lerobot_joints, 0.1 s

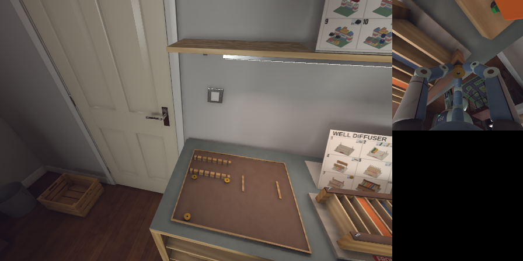R joints 52 53 55 4 69 112, 401 -518 991, -1 1 -100, -97 -25 1, 22, tips 0 -18 146, 17 10 146, -16 10 146. Torso joints 307. Base. Camera 54 229 1574, 78 18 -60, 22 -98 0
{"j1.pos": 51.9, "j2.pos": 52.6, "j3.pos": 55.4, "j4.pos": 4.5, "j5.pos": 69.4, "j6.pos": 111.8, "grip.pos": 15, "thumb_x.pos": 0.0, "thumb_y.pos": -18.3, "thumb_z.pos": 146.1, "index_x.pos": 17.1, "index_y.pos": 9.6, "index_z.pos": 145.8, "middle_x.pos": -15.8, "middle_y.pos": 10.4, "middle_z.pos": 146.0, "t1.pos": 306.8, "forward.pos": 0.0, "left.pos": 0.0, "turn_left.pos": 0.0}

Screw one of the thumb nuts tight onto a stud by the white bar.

{"j1.pos": 52.0, "j2.pos": 52.7, "j3.pos": 55.4, "j4.pos": 4.7, "j5.pos": 69.4, "j6.pos": 126.2, "grip.pos": 5, "thumb_x.pos": 0.0, "thumb_y.pos": -11.1, "thumb_z.pos": 143.1, "index_x.pos": 6.5, "index_y.pos": 4.7, "index_z.pos": 141.2, "middle_x.pos": -6.6, "middle_y.pos": 3.4, "middle_z.pos": 141.2, "t1.pos": 306.7, "forward.pos": 0.0, "left.pos": 0.0, "turn_left.pos": 0.0}
